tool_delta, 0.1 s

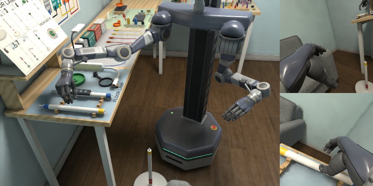R -366 697 901, 20 91 -37, -18 -34 -92, 44, tips 15 18 124, 24 76 125, 6 76 125, -10 40 66, -21 39 59. L 432 870 936, -63 77 -7, 54 50 68, 96, tips 15 12 123, 21 -106 124, 4 -106 125, -13 -107 122, -28 -104 102. Base. Camera 1604, -3 60 80, 100 5 0

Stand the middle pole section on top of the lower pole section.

R495492520500500500490t500505500i500496500m500496500r500499500l500500500 L500500500 B500500500
